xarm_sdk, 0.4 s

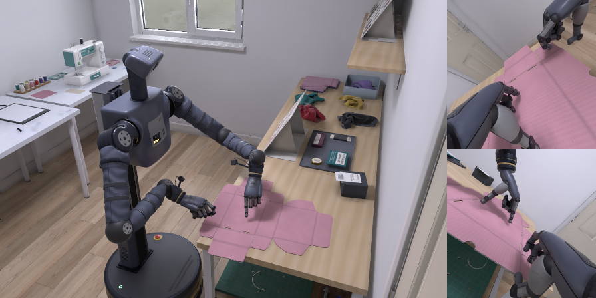R 380 -100 23, 42 2 -91, 91 4 42, 28, tips 16 17 107, 16 77 108, 6 44 74, -10 40 66, -22 39 60. L 532 28 31, -1 1 -100, -15 99 1, 72, tips 15 12 123, 15 -106 124, 6 -44 75, -10 -40 66, -21 -39 60. Base. Camera 906 -1247 1085, -31 81 -50, 93 36 -1
right.set_servo_cartesian([380.4, -100.3, 22.9, 155.2, -0.1, 92.4])
right.set_gripper_position(251)
right.move_thumb(16.0, 17.1, 106.5)
right.move_index(16.0, 77.0, 107.6)
right.move_middle(5.8, 43.8, 74.4)
right.move_ring(-10.0, 40.1, 66.3)
right.move_little(-21.6, 38.9, 59.7)
left.set_servo_cartesian([531.7, 28.5, 31.1, 179.6, -0.3, -171.6])
left.set_gripper_position(637)
left.move_thumb(15.1, 12.2, 123.0)
left.move_index(15.3, -105.5, 123.8)
left.move_middle(6.1, -43.9, 74.8)
left.move_ring(-9.7, -40.2, 66.3)
left.move_little(-21.3, -39.1, 59.9)
base.move(0.0, 0.0, 0.0)

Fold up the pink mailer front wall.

right.set_servo_cartesian([380.7, -99.4, 22.8, 155.1, -0.1, 92.3])
right.set_gripper_position(250)
right.move_thumb(15.7, 16.4, 106.7)
right.move_index(16.0, 77.0, 107.5)
right.move_middle(5.8, 43.0, 74.1)
right.move_ring(-10.0, 40.2, 66.6)
right.move_little(-21.4, 39.0, 59.6)
left.set_servo_cartesian([531.6, 26.1, -2.0, 179.7, 0.2, -172.9])
left.set_gripper_position(634)
left.move_thumb(15.0, 12.0, 123.1)
left.move_index(15.4, -104.8, 124.3)
left.move_middle(6.1, -43.9, 74.7)
left.move_ring(-9.8, -40.2, 66.1)
left.move_little(-20.6, -39.1, 60.5)
base.move(-0.2, 0.0, 0.0)
